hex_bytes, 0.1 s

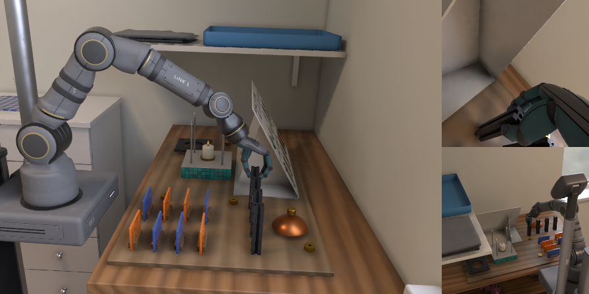R 106 431 986, 0 100 0, 100 0 -5, 17, tips 13 25 104, 20 54 105, 5 54 105. Base. Camera 1344, 1 34 94, 100 -3 0

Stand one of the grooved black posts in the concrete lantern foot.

800800790800800800FA98008008008008008008027E87FB800800800
